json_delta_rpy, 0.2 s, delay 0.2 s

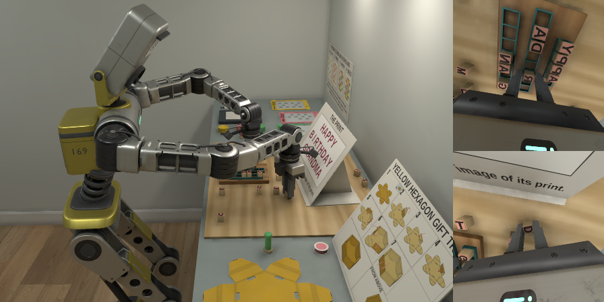R 579 -99 33, 0 0 -100, 31 -95 0, 19. L 487 81 49, 0 0 -100, 15 99 0, 28. Base. Camera 223 -1328 790, 11 90 -43, 99 -14 -3

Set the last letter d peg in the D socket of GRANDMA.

{"right": {"grip": 0.13}, "left": {"position": {"x": 0.2, "y": 1.0, "z": 11.9}, "grip": 0.31}}
